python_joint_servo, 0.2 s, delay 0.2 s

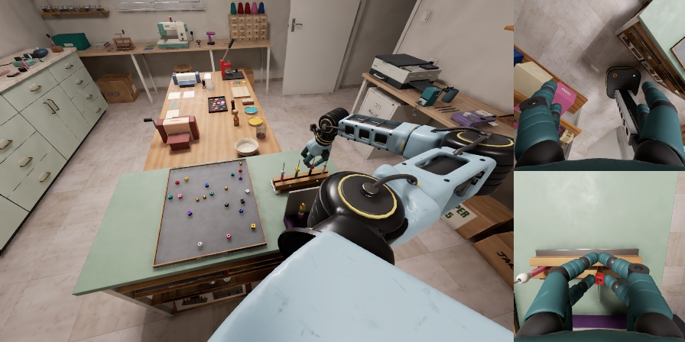R joints 90 126 -104 105 -99 62 -68, 239 -643 110, 19 -16 -97, -66 -75 0, 0, tips 19 -8 131, 19 5 131, -19 14 131, -19 -13 131. L joints 123 70 -96 109 -71 110 -49, 403 318 359, 0 0 -100, 0 -100 0, 112, tips 19 66 131, 19 -66 131, -19 -66 131, -19 66 131. Torso joints 739. Base. Head -54 46. Camera 99 -67 620, 40 -57 -72, -81 -58 0
right.servo_j([1.566, 2.200, -1.823, 1.826, -1.730, 1.080, -1.186])
right.gripper.move(0.000)
right.move_thumb(0.019, -0.008, 0.131)
right.move_index(0.019, 0.005, 0.131)
right.move_middle(-0.019, 0.014, 0.131)
right.move_ring(-0.019, -0.013, 0.131)
left.servo_j([2.141, 1.230, -1.673, 1.902, -1.238, 1.917, -0.850])
left.gripper.move(0.112)
left.move_thumb(0.019, 0.066, 0.131)
left.move_index(0.019, -0.066, 0.131)
left.move_middle(-0.019, -0.066, 0.131)
left.move_ring(-0.019, 0.066, 0.131)
torso.move(0.739)
base.move(0.000, 0.000, 0.000)
head.move(-0.950, 0.801)

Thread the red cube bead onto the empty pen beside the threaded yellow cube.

right.servo_j([1.563, 2.201, -1.813, 1.829, -1.727, 1.087, -1.185])
right.gripper.move(0.015)
right.move_thumb(0.019, -0.019, 0.131)
right.move_index(0.019, 0.017, 0.131)
right.move_middle(-0.019, 0.020, 0.131)
right.move_ring(-0.019, -0.020, 0.131)
